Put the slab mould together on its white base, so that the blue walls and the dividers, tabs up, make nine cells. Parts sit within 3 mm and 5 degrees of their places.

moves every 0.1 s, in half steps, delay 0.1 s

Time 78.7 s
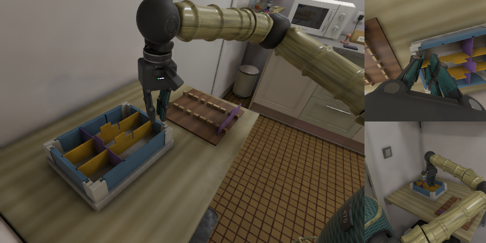C539 R492583360499600500407499464016e585541435

R584500544499538497500e582498543
R584500544501538498500e583500541
R585500542501538498500e585500538
R585500542498538499500e589504536
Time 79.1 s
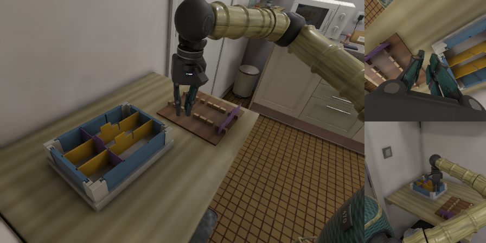C539 R511583370499600500400499492016e603540445

R584500544498538499500e591506532
R584500544499538497500e594504529
R584500544501538498500e597502524
R584500544501538498500e598510523
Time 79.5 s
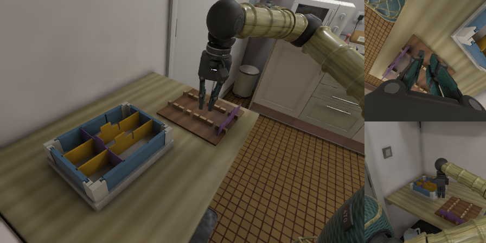C539 R529584379499600499402499521016e624541452

R585508542499538497500
R580518542498536499500
R568532536500530500500
R553538526501524498500
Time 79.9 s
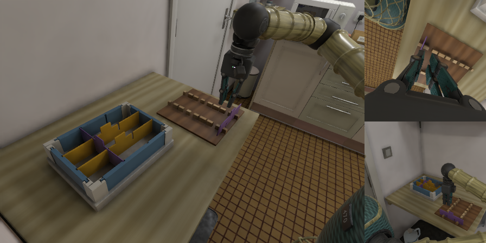C539 R547585389499600499412500548016e646544456

R529534515499514497500e535524505
R513522506501506498500
R503510502
hold
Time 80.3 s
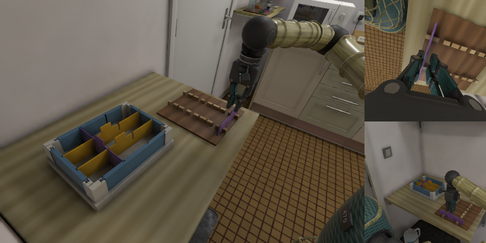C539 R555592393500600500419500558016e656548457

R499500497
hold
R498502499
R497512501
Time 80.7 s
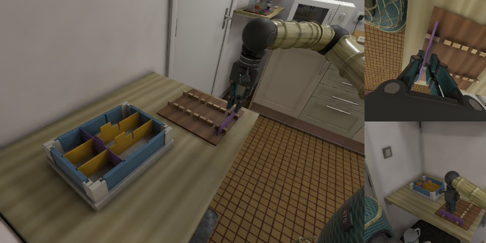C539 R555593393500600500419500558016e656548457

R497524501
R497538501
R497548501
R497542501
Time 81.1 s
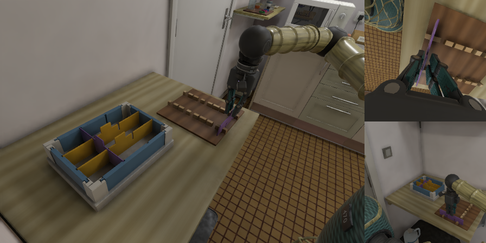C539 R555600393500600500419500558016e656550458

R497528501e502518504
hold
hold
hold
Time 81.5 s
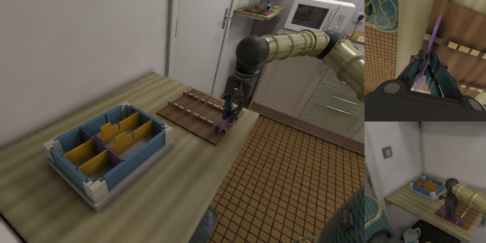C539 R554605393500600500419500558016e656553458

R499500497500500500484
hold
R500500500
hold
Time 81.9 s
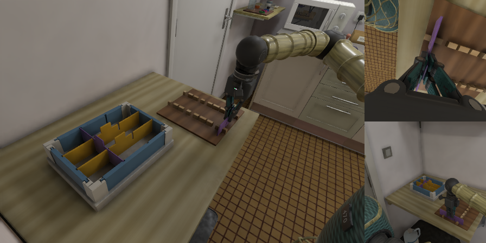C539 R554605393500600500419500558003e656553458

hold
hold
R498486499
R500470500
R501450498
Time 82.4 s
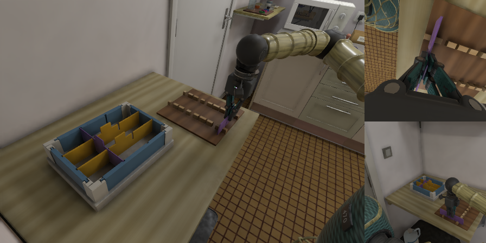C539 R554603393500600500419500558003e656553458

R499434497
R493420496498504499500e486474496
R487414494498508499500
R472428488500514500500
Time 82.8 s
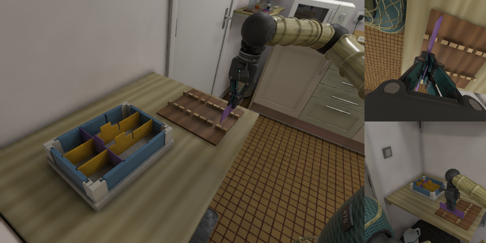C539 R553588393500600499420500560003e655547457

R457450481501520498500
R442476475501528498500
R432492471500536500500e426480489
R429498469502538501500e422484486
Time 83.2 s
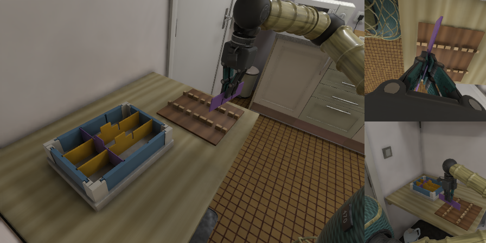C539 R543579389501600500432501573003e644539455

R427500468502538501500e426480484
R427500468499538502500e427480480
R426498470499538502500e430482479
R428500471502538501500e429482476
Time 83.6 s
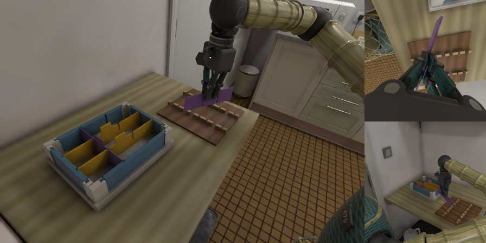C539 R527578382501600499456501590003e627535451

R426500470502538501500e431480473
R426500470499538502500e432484471
R426498470499538502500e434486470
R428498471501536503500e436482467
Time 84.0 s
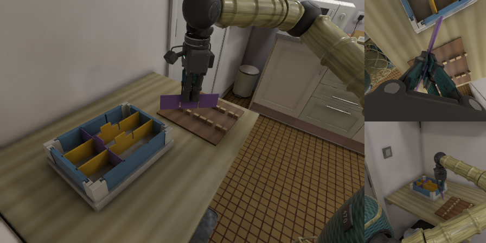C539 R511579376501600499484501599003e611531445

R427500468502536501500e437484465
R427498468500538500500e435488464
R426498470499538502500e439486462
R428500471501538503500e442488461
